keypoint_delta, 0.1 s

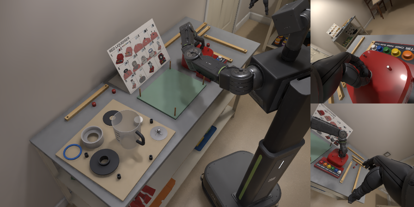R 542 765 1360, 0 100 0, -69 0 72, 81, tips 13 -10 103, 18 89 104, 3 90 105, -11 90 102, -24 88 86. L 262 1088 1450, 0 100 0, -86 0 -52, 23, tips 13 -22 104, 20 -58 105, 5 -58 105, -8 -34 48, -18 -35 43. Base. Camera 2051, -1 74 67, 100 1 0

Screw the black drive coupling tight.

R500500500t500500500i500500500r500500500 L501500500511500507488500493t500499500i500500501m501500500r500500501l500501500
